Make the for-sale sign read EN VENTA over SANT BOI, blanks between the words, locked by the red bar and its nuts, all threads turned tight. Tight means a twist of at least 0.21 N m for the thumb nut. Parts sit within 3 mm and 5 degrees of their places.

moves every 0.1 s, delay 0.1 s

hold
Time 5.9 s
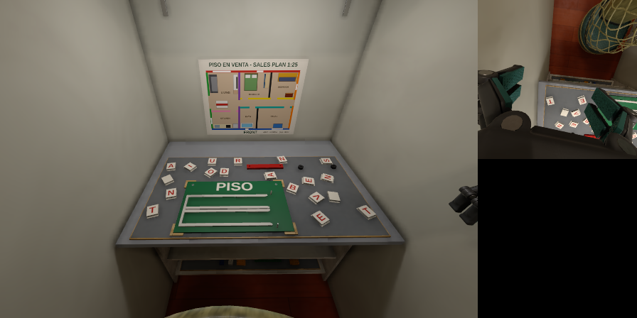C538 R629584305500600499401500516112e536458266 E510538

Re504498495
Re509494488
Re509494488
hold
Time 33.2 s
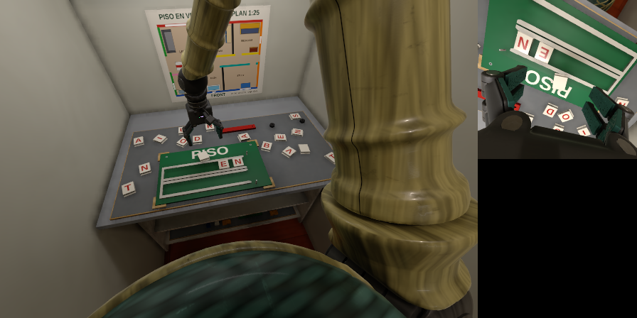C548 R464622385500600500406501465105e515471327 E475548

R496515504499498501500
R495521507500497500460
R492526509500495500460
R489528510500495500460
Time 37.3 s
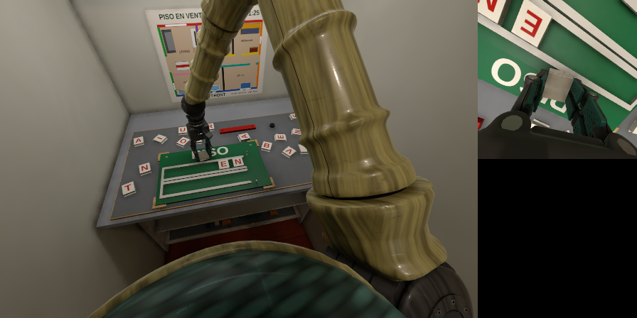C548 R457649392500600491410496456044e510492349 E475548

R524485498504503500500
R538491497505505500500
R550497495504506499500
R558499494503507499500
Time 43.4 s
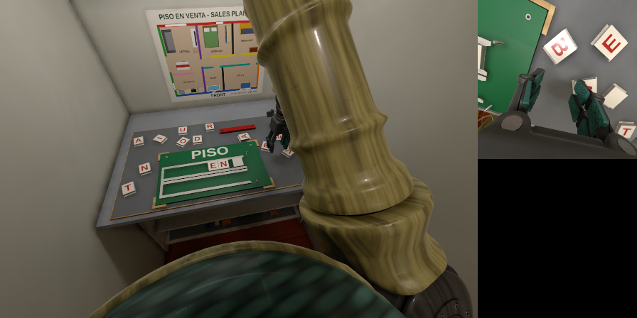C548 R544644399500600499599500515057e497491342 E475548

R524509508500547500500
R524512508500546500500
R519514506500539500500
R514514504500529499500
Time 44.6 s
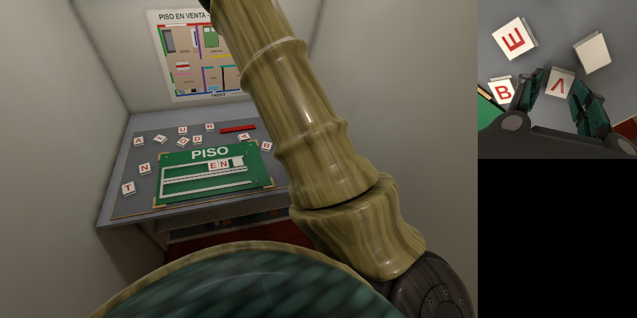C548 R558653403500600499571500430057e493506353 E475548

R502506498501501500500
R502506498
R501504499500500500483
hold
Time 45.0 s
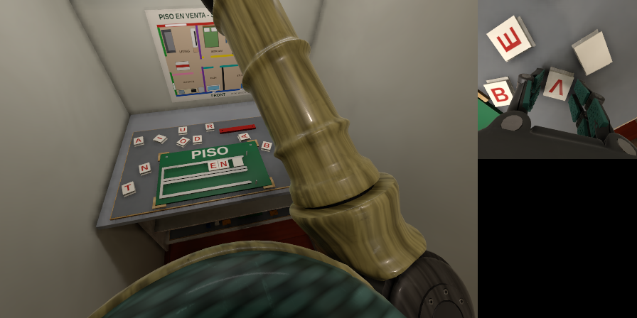C548 R559655402499600500570501429057e495507354 E475548

hold
hold
R500499500
R500494500
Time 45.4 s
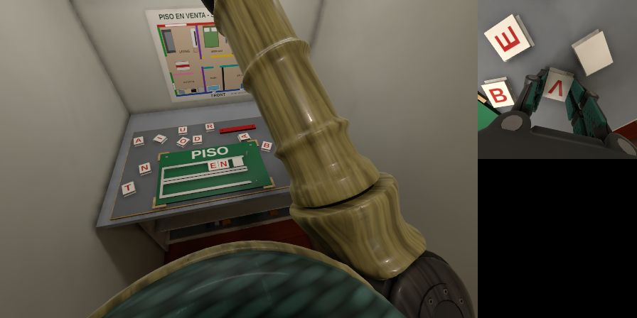C548 R559656402500600500570500429044e495507354 E475548

R499488499
R499481499500498500500
R497477499500494500500
R494478497500485499500
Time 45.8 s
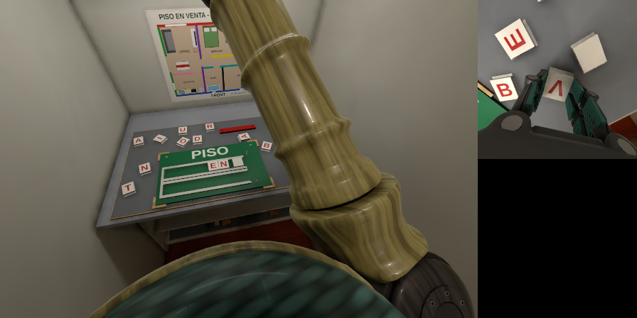C548 R558648402500600500573500432044e493502350 E475548

R491482496500475499500
R487489495500465500500
R484496494500457500500
R483500494500453500500
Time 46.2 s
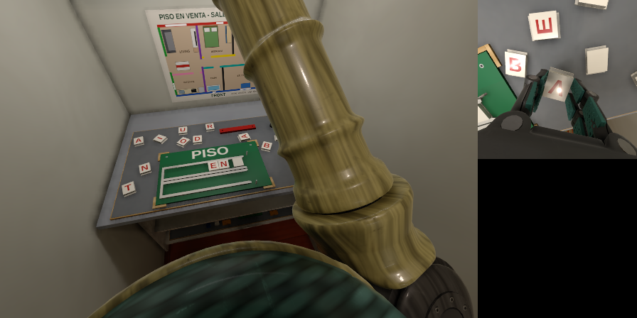C548 R553643400500600500597500475044e497493344 E475548

R482500494499452500500
R482499493500451500500
R482499493500451500500
R482500493500451500500
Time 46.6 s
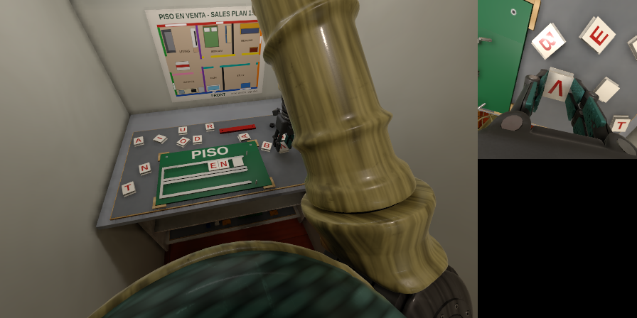C548 R545643398500600500589500546044e507485341 E475548

R481500494500451500500
R481500494500451501500
R482500493499451500500
R482500493499451500500
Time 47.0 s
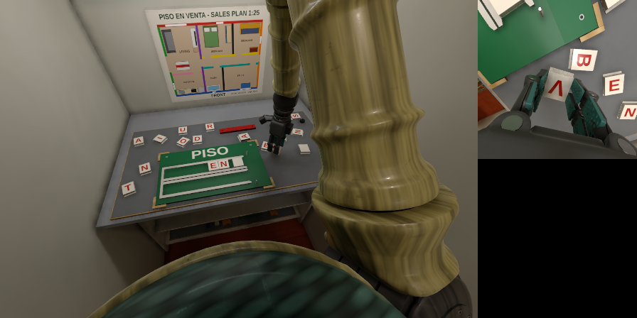C548 R537644395500600500534500594044e517480339 E475548

R481500494500451500500
R481499494500451501500
R482499494500451500500
R482500494500452500500
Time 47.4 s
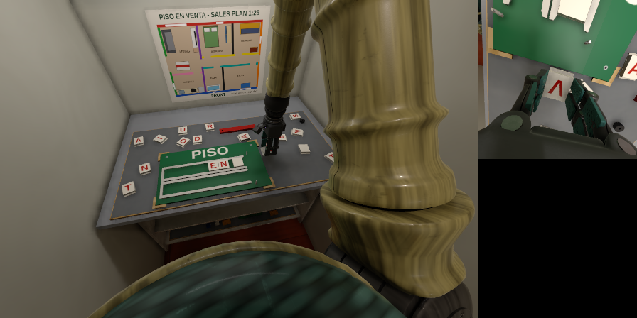C548 R529643392500600500462500592044e525477339 E475548

R482500494500452500500
R482500493499451500500
R482500493499451500500
R482501494500453500500
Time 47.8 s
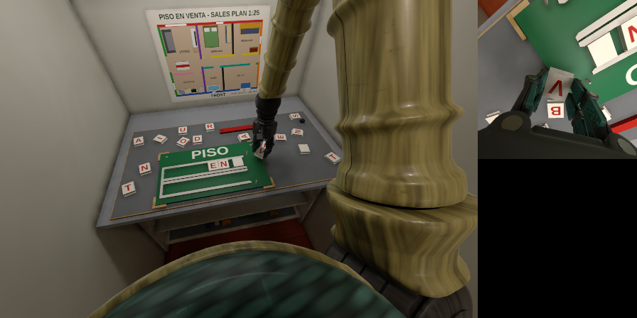C548 R521644390500600500410500543044e531476339 E475548

R483503494500455501500
R486504495500462500500
R489504496500471500500e511504506
R493503498500482500500
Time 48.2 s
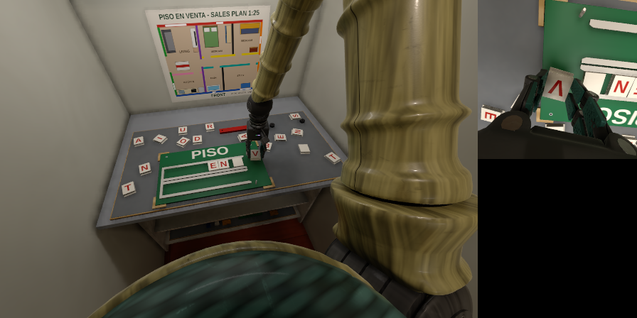C548 R515645388500600500401500487044e536477341 E475548

R496502499500491500500
R499501499500496500500
hold
hold
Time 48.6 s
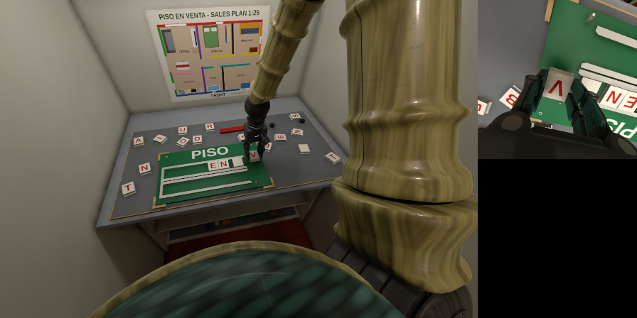C548 R514646387500600500402500478044e537478342 E475548

R500500500
R500501500
R499505500
R499510499
R499513499
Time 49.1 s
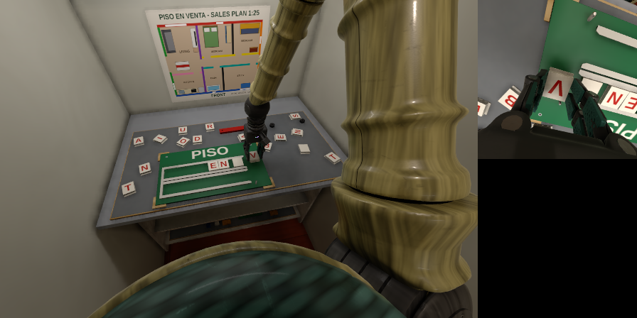C548 R514648387500600500402500478044e536479344 E475548

R498513500
R497511500
R497508499
R495504498
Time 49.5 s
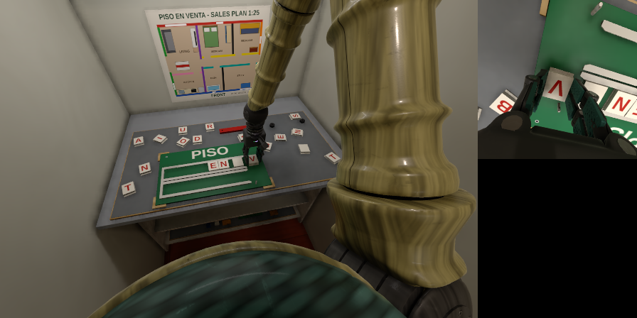C548 R513653387500600500402500478044e534483347 E475548

R492501497
R487500497
R483500497
R480501495
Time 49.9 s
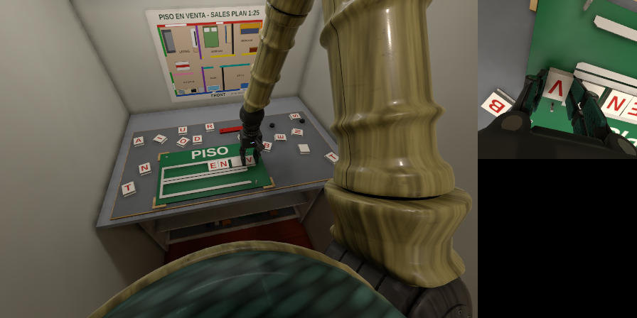C548 R508653386500600500402500478044e529483346 E475548

R478500495
R477500495
R479500496
R485500497
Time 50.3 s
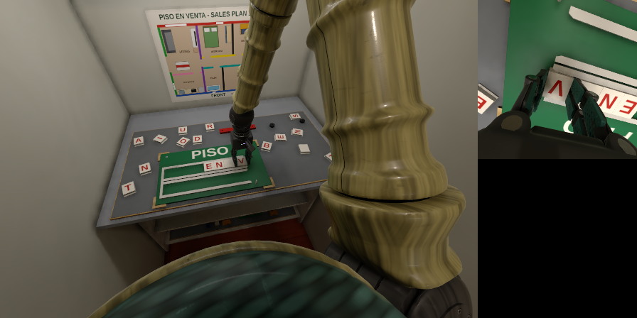C548 R499653384500600500402500478044e523483345 E475548

R491500498500500500510
R496500499500500500507
hold
hold
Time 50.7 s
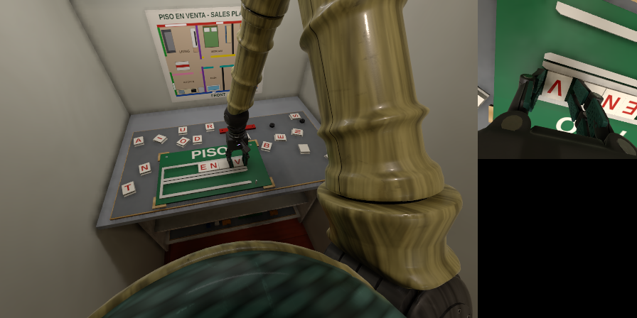C548 R496653383500600500402500478051e520483344 E475548

hold
hold
R500494500
R500489500
R502484501500499500500
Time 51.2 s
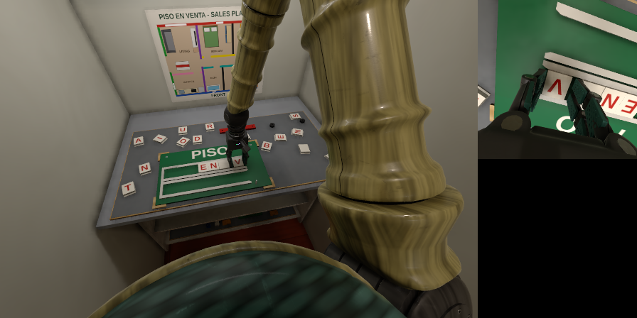C548 R496651383500600500402500478051e521481343 E475548

R506482504500496500506
R515485512500490500500
R525490520499483500500
R535496528499476500500
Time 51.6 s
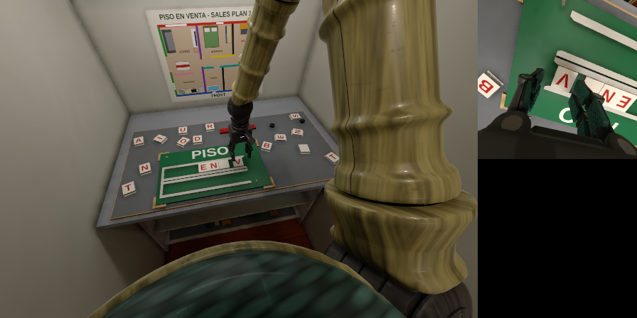C548 R503645389500600500407500464057e533479343 E475548

R543499534500471500500
R547500538500468500500e567516517
R548500538500467500500e570520515
R548502539500467500500e568524512
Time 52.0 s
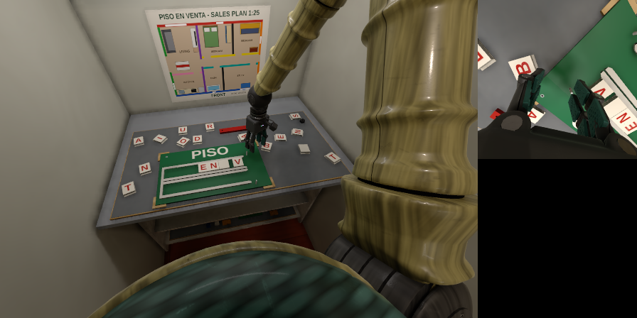C548 R522644404499600499432499426057e561485350 E475548

R548504539500467500500e564528511
R546508538501467500500e560532510
R544511536501469500500e553534509
R538514530501474499500e541532508
